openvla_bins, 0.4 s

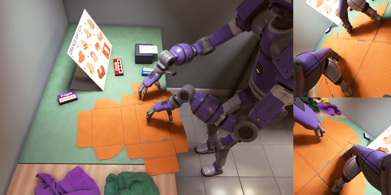R 27 -22 1253, 6 70 71, -91 32 -24, 96, tips 15 -12 123, 21 106 124, 4 106 126, -13 107 122. L 71 113 1144, -6 82 57, 96 20 -18, 96, tips 15 12 123, 22 -105 124, 4 -106 125, -13 -107 122. Base. Camera 1773, 6 -64 -77

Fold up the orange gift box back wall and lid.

128 132 132 128 128 128 255 128 128 128 128 128 128 128 129 128 128 128 128 128 132 132 128 128 128 255 128 128 128 128 128 128 128 128 128 128 128 128 128 128 128
